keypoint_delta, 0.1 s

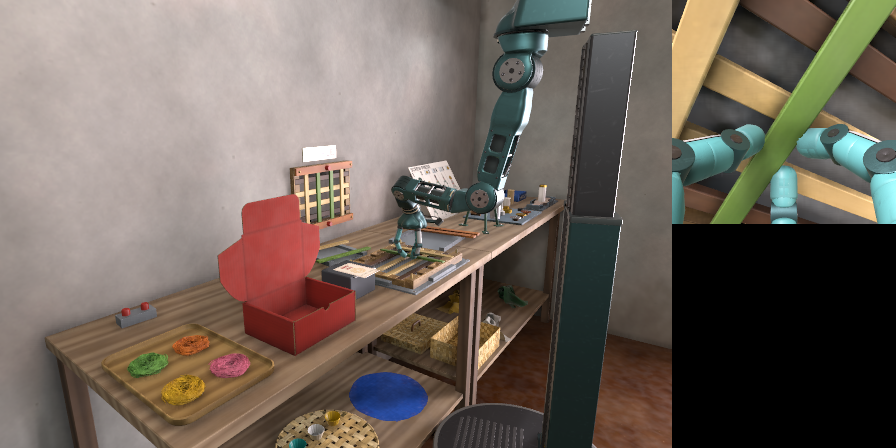R 246 452 1424, -6 99 -8, -63 -10 -77, 23, tips 0 -23 152, 16 9 151, -16 9 151. Base. Camera 492, -1 23 97, 100 3 0

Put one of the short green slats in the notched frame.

R500500500503500503498499496t500500500i501501500m499501500 B500500500
